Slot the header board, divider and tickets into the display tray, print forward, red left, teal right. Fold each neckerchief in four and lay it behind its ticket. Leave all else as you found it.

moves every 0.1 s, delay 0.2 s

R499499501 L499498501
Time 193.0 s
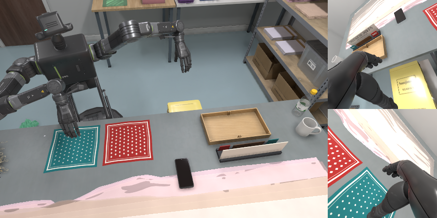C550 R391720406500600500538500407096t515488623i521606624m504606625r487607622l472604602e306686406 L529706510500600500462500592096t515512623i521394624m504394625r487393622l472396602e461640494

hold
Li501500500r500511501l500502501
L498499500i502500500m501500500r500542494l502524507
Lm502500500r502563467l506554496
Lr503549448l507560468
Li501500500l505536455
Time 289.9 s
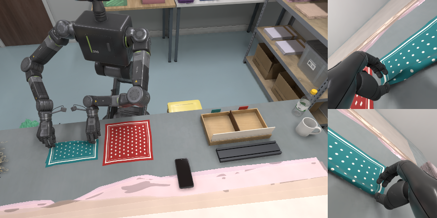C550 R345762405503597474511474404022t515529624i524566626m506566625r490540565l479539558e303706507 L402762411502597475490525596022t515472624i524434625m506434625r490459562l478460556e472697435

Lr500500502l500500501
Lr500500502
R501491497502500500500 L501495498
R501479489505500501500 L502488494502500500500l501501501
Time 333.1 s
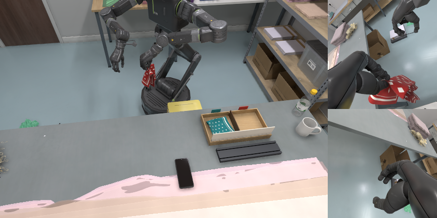C550 R434736542500600500452500412039t515520624i524574625m506574625r490540566l479539560e415688638 L483713516500600500598500519000t513462625i524451625m506448626r489457556l478458551e586650512

B440548463
B442546465
B443545466
B444543467
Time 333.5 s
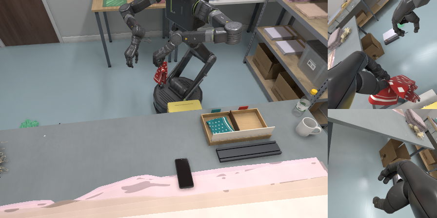C550 R457736554500600500443500418039t515520624i524574625m506574625r490540566l479539560e447688650 L503713522500600500600500508000t513462625i524451625m506448626r489457556l478458551e604650507

B446543467
B449540469
B452538471
B454535473
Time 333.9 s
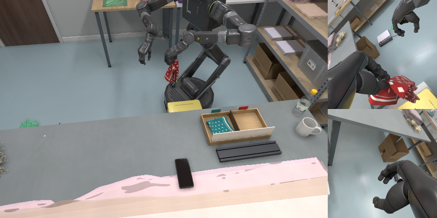C550 R479736562500600500436500423039t515520624i524574625m506574625r490540566l479539560e477688659 L521713526500600500600500499000t513462625i524451625m506448626r489457556l478458551e620650502

B457533474
B461530476
B465527479
B468524481
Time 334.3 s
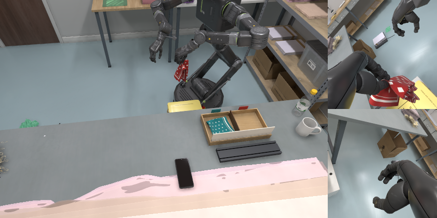C550 R497736567500600500430500429039t515520624i524574625m506574625r490540566l479539560e502688664 L536713528500600500600500491000t513462625i524451625m506448626r489457556l478458551e633650496

B471522483
B475519485
B479516488
B484512490
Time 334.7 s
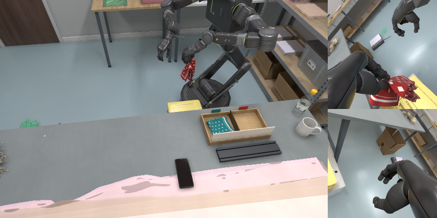C550 R508736569500600500427500432039t515520624i524574625m506574625r490540566l479539560e515688665 L545713529500600500599500486000t513462625i524451625m506448626r489457556l478458551e639650493

B489509493
B493505496
hold
hold
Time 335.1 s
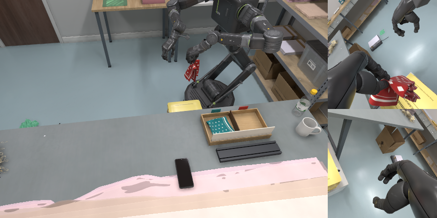C550 R515736570500600500425500434039t515520624i524574625m506574625r490540566l479539560e525688666 L551713529500600500599500483000t513462625i524451625m506448626r489457556l478458551e644650490

hold
hold
hold
hold
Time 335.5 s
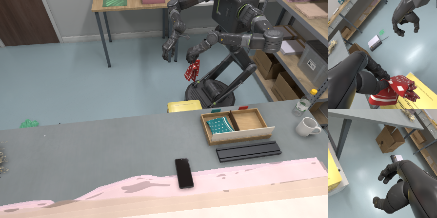C550 R515736571500600500424500435039t515520624i524574625m506574625r490540566l479539560e526688666 L551713529500600500599500483000t513462625i524451625m506448626r489457556l478458551e644650490

hold
hold
hold
hold
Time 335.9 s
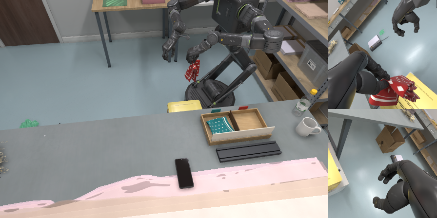C550 R516736570500600500424500434039t515520624i524574625m506574625r490540566l479539560e526688666 L552713529500600500599500483000t513462625i524451625m506448626r489457556l478458551e644650490

hold
hold
hold
hold
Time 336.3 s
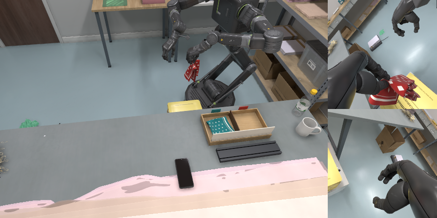C550 R515736570500600500424500434039t515520624i524574625m506574625r490540566l479539560e526688666 L551713529500600500599500483000t513462625i524451625m506448626r489457556l478458551e644650490

hold
hold
hold
L501498499500499500500
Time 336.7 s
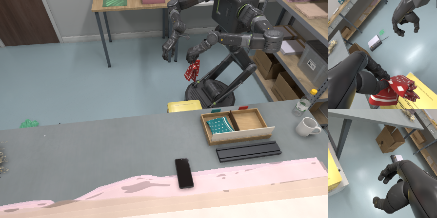C550 R515736570500600500424500434039t515520624i524574625m506574625r490540566l479539560e526688666 L552713529500600500599500483000t513462625i524451625m506448626r489457556l478458551e644650490

L504497490500496500500
L507494478500492500500
L511492463500488500500
L514490452500484500500
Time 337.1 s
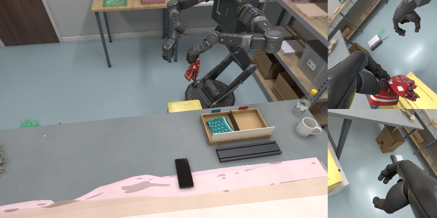C550 R515736570500600500424500434039t515520624i524574625m506574625r490540566l479539560e526688666 L552713527500600501599500485000t513462625i524451625m506448626r489457556l478458551e646651490

L515489447499482500500
L516488446499481500500
L515488446499481500500
L515488446499482500500
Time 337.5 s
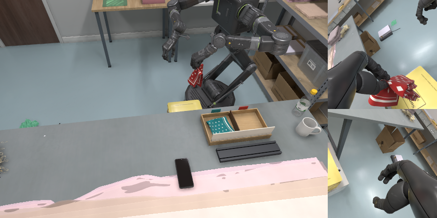C550 R516736570500600500424500434039t515520624i524574625m506574625r490540566l479539560e526688666 L558709506500600500600500509000t513462625i524451625m506448626r489457556l478458551e659655491

L515488446499482500500
L517489446500481499500
L519489447500481499500
L521490449499481500500
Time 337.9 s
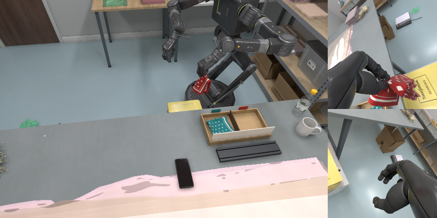C550 R515736570500600500424500434039t515520624i524574625m506574625r490540566l479539560e526688666 L563705484500600500594500534000t513462625i524451625m506448626r489457556l478458551e666658492

L523491451499481500500
L527491452499481500500
L530492455499481500500
L534493455499480500500
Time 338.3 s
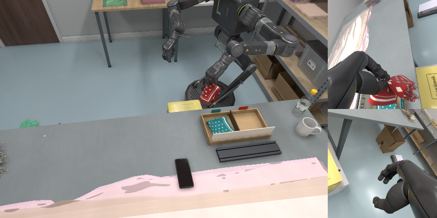C550 R515736570500600500424500434039t515520624i524574625m506574625r490540566l479539560e526688666 L572702462500600501582500558000t513462625i524451625m506448626r489457556l478458551e669659493

L537494457500480500500
L539494458500480499500
L540494460499480499500
L540494461499481500500e505506502
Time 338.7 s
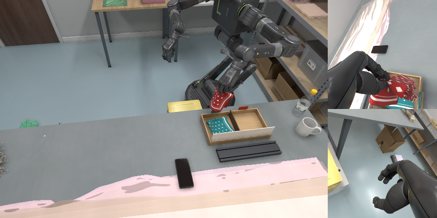C550 R515736570500600500424500434039t515520624i524574625m506574625r490540566l479539560e526688666 L586700444500600501563500578000t513462625i524451625m506448626r489457556l478458551e673660495

L541495460499480500500
L542496460500480500500
L541496461500481500500
L542498462499482499500
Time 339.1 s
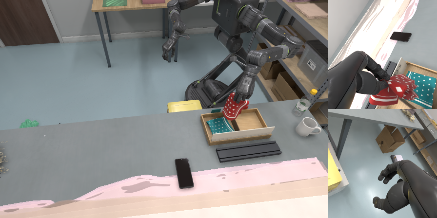C550 R516736570500600500424500434039t515520624i524574625m506574625r490540566l479539560e526689666 L602698427500600500539500592000t513462625i524451625m506448626r489457556l478458551e675662495

L543498463499482499500
L544499464499482499500
L542501466499483500500
L540504469499484500500
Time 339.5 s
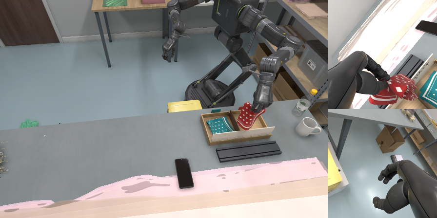C550 R516736570500600500424500434039t515520624i524574625m506574625r490540566l479539560e526689666 L619698411500600501514499599000t513462625i524451625m506448626r489457556l478458551e673661495

L534510475499487500500e489493496
L528515482499489499500e491494497
L520522490499493499500
L515528497499495500500
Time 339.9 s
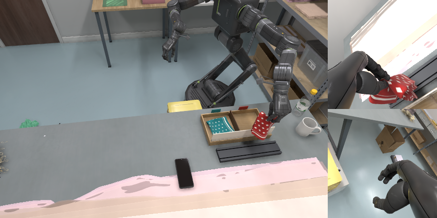C550 R515736570500600500424500434039t515520624i524574625m506574625r490540566l479539560e526688666 L635701399500600500493500600000t513462625i524451625m506448626r489457556l478458551e669659493

L509532502
L506533505500499500500
L503528506
L502520506
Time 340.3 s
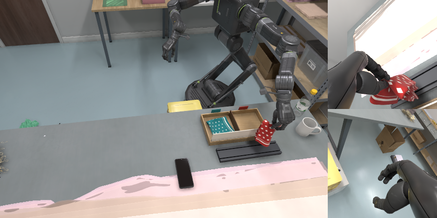C550 R516736570500600500424500434039t515520624i524574625m506574625r490540566l479539560e526688666 L640711397500600500487500599000t513462625i524451625m506448626r489457556l478458551e670660493

L501511504
hold
hold
hold
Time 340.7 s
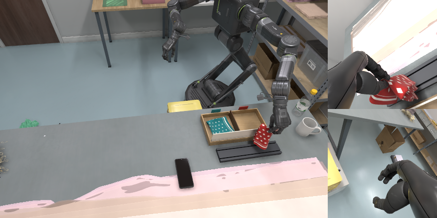C550 R516736570500600500424500434039t515520624i524574625m506574625r490540566l479539560e526688667 L641721398500600500487500599000t513462625i524451625m506448626r489457556l478458551e671661494

hold
hold
L500497502
hold
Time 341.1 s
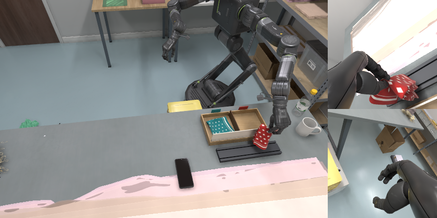C550 R516736570500600500424500434039t515520624i524574625m506574625r490540566l479539560e526688667 L641721398500600500487500599000t513462625i524451625m506448626r489457556l478458551e671661494

hold
hold
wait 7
L499501510499500500500
L497504519498500500500
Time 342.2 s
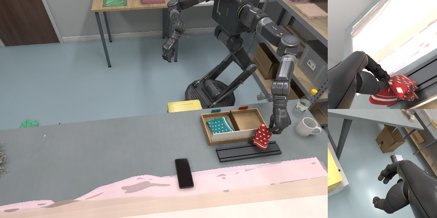C550 R516736570500600500424500434039t515520624i524574625m506574625r490540566l479539560e526688666 L641721398500600500487500599000t513462625i524451625m506448626r489457556l478458551e671661494

L497508530497500500500
L496511537496500499500
L496514541495500499500
L495515540495500500500
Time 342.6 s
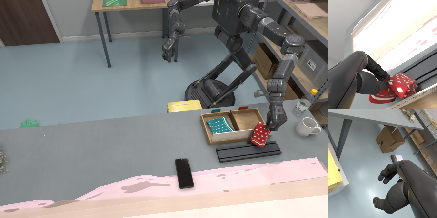C550 R516736570500600500424500434039t515520624i524574625m506574625r490540566l479539560e526688666 L640724406501600497487503599000t513462625i524451625m506448626r489457556l478458551e678661497

L495519538496500500500
L495523536496500499500e514502509
L495526533496500499500e510503506
L495528532496500500500
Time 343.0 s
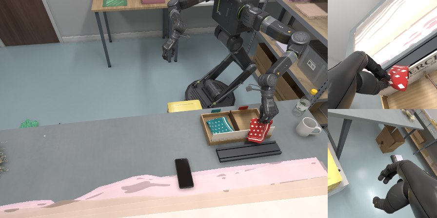C550 R516736570500600500424500434039t515520624i524574625m506574625r490540566l479539560e526688666 L638732423502599489487511599000t513462625i524451625m506448626r489457556l478458551e690661503

L495528531
L496530532
L495528531501500500500
L495529530503500500500
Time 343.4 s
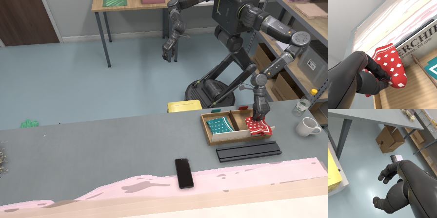C550 R516736570500600500424500434039t515520624i524574625m506574625r490540566l479539560e526688666 L636744435502599485487515598000t513462625i524451625m506448626r489457556l478458551e691662504

L496529529505500500500
L496529528506500500500m500508495
Re500500498 L496523522506500501500t503488496i499502499m500503497r500501502l500501501e486496491
L497517516505500501500t502501498i500492500m501494498r501503506l500501503e487494493
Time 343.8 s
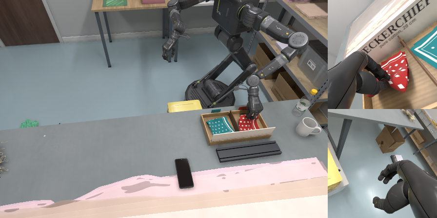C550 R516736570500600500424500434039t515520624i524574625m506574625r490540566l479539560e526688666 L635756447502600490487510599000t513461625i524451625m506448626r489457556l478458551e688662502

L499509509t502509499i500486501m500488499r500502506l501503506
Lt502512500i500485499m500488500r500501505l501502507
hold
L500498501i500496499r500500502
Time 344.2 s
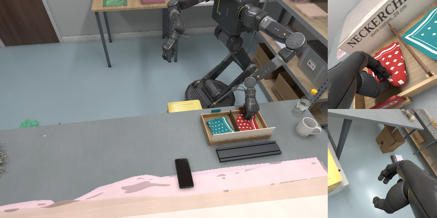C550 R516736570500600500424500434039t515520624i524574625m506574625r490540566l479539560e526688666 L634761452501600495487505599010t515466624i524441626m506439625r490459562l478461556e684660500

Lt500501500i500499500r500500502
Lr500500502
Lr500500502
hold
L500489501
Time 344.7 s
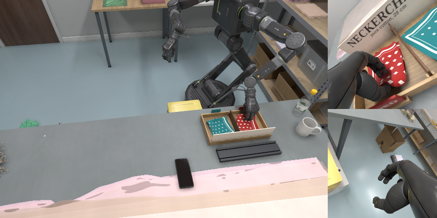C550 R516736570500600500424500434039t515520624i524574625m506574625r490540566l479539560e526688666 L634761452501600495487505599023t515472624i524434625m506434625r490459565l479461559e684660500

L500473501
L500460501t500497500i500501500m500501500
L500455503t500493498i499503499m500503499r500500498l500499498
L499455508501500500500t500495498i499502499m500502499
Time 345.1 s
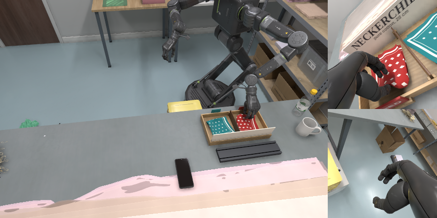C550 R516736570500600500424500434039t515520624i524574625m506574625r490540566l479539560e526688666 L634753452501600495487505599022t515471624i524434625m506434625r490459566l479461559e690659503

L498455515502500500500t500503500i500497500m500497500r500500499l501500500
L496455523503500500500t500512502i501491501m500491501r500500501l501500501e520497517
L495455531504500500500t500513502i501490501m500490501r500500502e519498517
L496465528l500500501e514499513
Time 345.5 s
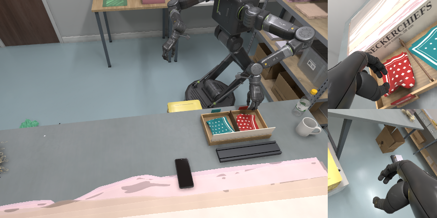C550 R516736570500600500424500434039t515520624i524574625m506574625r490540566l479539560e526688666 L634737456501600496487504599020t515469623i523434625m506434625r490459564l479461558e696657508

L498482516502500500500t500504500
hold
hold
L499499500
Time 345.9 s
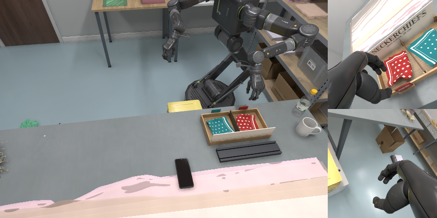C550 R516736571500600500424500434039t515520624i524574625m506574625r490540566l479539560e526688666 L633726465500600500487501599039t515480625i524426625m506425625r490459566l479461559e702656513

L499499500500502500500t500496500i500503500m500503500
L499504498500512500500t500494500i500505500m500505500
L499509495500522500500i500505500m500505500
L499512493500527500500t500495500i500505500m500505500
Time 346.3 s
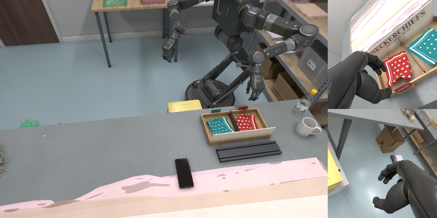C550 R516736570500600500424500434039t515520624i524574625m506574625r490540566l479539560e526688666 L632726464500600500493500600034t515477624i524428625m506428625r490459566l479461559e703656514

L499513493500528500500t500499500i500501500m500501500
L499513493500529500500t500495499i499503499m500503499r500500499l500500499
L499513493500529500500t500498500i500502500m500502500r500501500l500500501e501493502
L499513493500529501500t500497500i500502500m500502500l501500500e498491499
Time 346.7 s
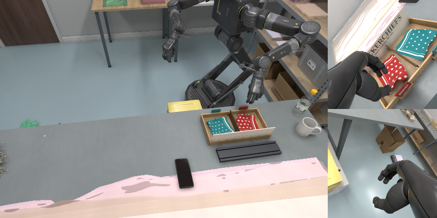C550 R516736570500600500424500434039t515520624i524574625m506574625r490540566l479539560e526688666 L632732461501600501531499595025t515473624i524433625m506432625r490459566l479461559e705653517

L499513493500529501500t500493498i500504499m500504499r500500498l500500498
L499510494499525500500t500499500i500501500m500501500r500499500l501500500
L499508495499521500500t500503501r500500501l500500501
L499507496500518500500r500500501
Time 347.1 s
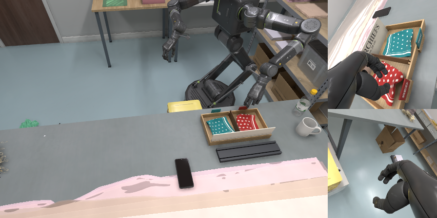C550 R516736570500600500424500434039t515520624i524574625m506574625r490540566l479539560e526688666 L632737458500600501562499579016t515467623i524436625m506436625r490460565l479461558e704649516

L500507495500518500500e494505493
L499507495499518500500e503522498
L498508496499519501500
L499510496500521500500
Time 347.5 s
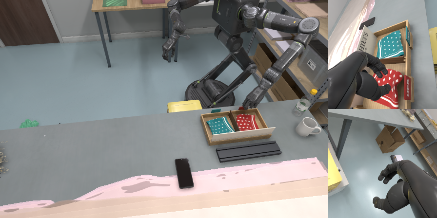C550 R516736570500600500424500434039t515520624i524574625m506574625r490540566l479539560e526688666 L632741455501600500582500558022t515472625i524435625m506435625r490460566l479461560e700649512

L498512496500524500500
L498514496500523500500
L498515497500520500500
L499517498500514500500
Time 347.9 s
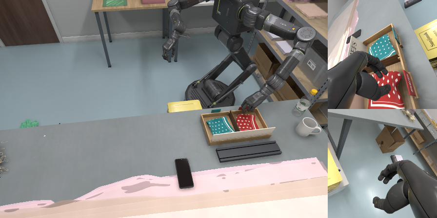C550 R516736570500600500424500434039t515520624i524574625m506574625r490540566l479539560e526688666 L632745453500600500594500534022t515472625i524435625m506435625r490460566l479461560e700659511

L499519499499508500500
L500521501499504500500
L500522502
L500522502
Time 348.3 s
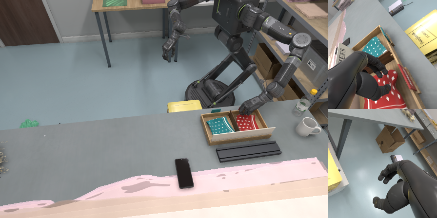C550 R516736570500600500424500434039t515520624i524574625m506574625r490540566l479539560e526688666 L631754452500600500599500517022t515472625i524435625m506435625r490460566l479461560e695667507

L499522502
L500516502
hold
hold
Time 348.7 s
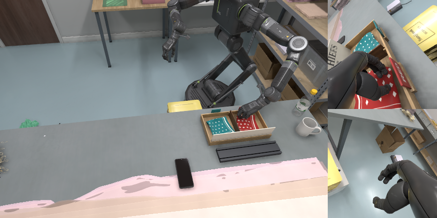C550 R516736570500600500424500434039t515520624i524574625m506574625r490540566l479539560e526688666 L631763453500600500599500516022t515472625i524435625m506435625r490460566l479461560e692670505

hold
Li500499500
hold
Lm501499501
L499500501
hold
Lm500499500
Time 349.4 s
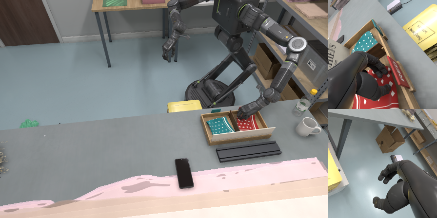C550 R516736570500600500424500434039t515520624i524574625m506574625r490540566l479539560e526688666 L631763453500600499599500517022t515472625i524435625m507435625r490460566l479461560e692670505

hold
hold
L500485501i499500501
L500470501t500502500i499497501m499497500
L500460502500497500500t500508500i500492500m499492500
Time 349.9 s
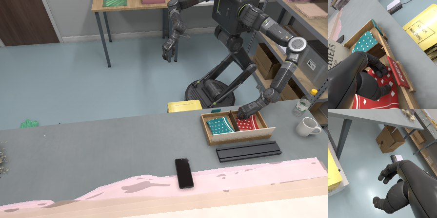C550 R516736570500600500424500434039t515520624i524574625m506574625r490540566l479539560e526688666 L631762453500600499599500516023t515472625i524434625m507434625r490460566l479461560e692669506

L499457503500494500500t500508500m500492500e517485511
Re500501499 L499452504501489500500e518481514
L499448504501484500500i500498500e517475515
L499446505500482500500e515471515
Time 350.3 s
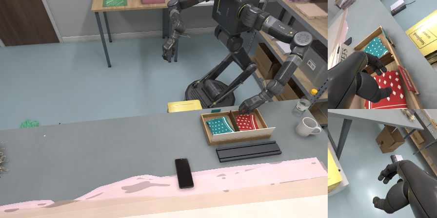C550 R516736570500600500424500434039t515520624i524574625m506574625r490540566l479539560e526688666 L631745454500600500597501524038t515480625i524427626m506426625r490460566l479461560e699662511

L498448505500482500500e513471515
L498465504500488500500
hold
L499498501
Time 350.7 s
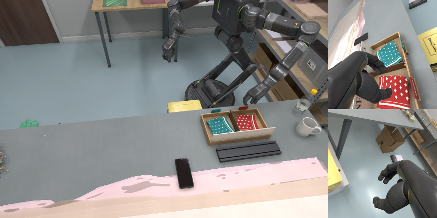C550 R516736571500600500424500434039t515520624i524574625m506574625r490540566l479539560e526688666 L631726455500600499589500545039t515480625i523426626m506425625r490460566l479461560e705651516

hold
hold
hold
hold
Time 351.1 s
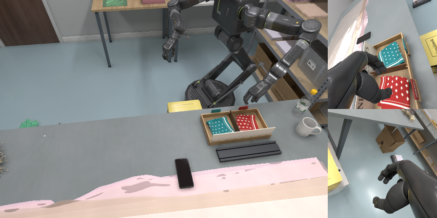C550 R516736570500600500424500434039t515520624i524574625m506574625r490540566l479539560e526688666 L631726455500600500589500546039t515480625i523426626m506425625r490460566l479461560e705651516

hold
hold
hold
hold
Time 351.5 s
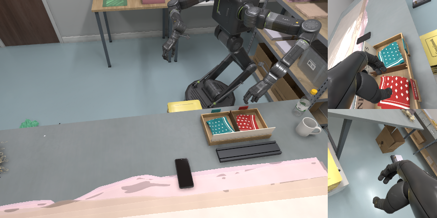C550 R516736570500600500424500434039t515520624i524574625m506574625r490540566l479539560e526688666 L631726455500600500589500546039t515480625i523426626m506425625r490460566l479461560e705651516

hold
hold
hold
hold
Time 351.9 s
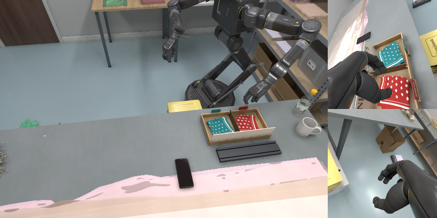C550 R516736570500600500424500434039t515520624i524574625m506574625r490540566l479539560e526688666 L631726455500600500589500546039t515480625i523426626m506425625r490460566l479461560e705651516

done
